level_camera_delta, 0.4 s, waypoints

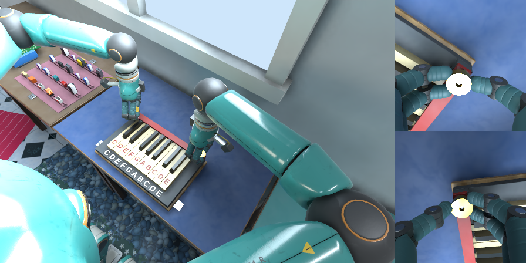R 50 544 308, 1 100 1, -65 1 -76, 18, tips 0 -18 145, 12 17 146, -12 18 147. L -169 562 465, -2 100 -3, 8 4 100, 17, tips 0 18 129, 12 -17 130, -12 -16 130. Base. Camera 619, 5 82 57, 100 -7 0

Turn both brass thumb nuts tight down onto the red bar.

R500500500500603499485t500512495i500493498m500488496 L500500502499603501486t500496499i500505499m500505498 B499500500
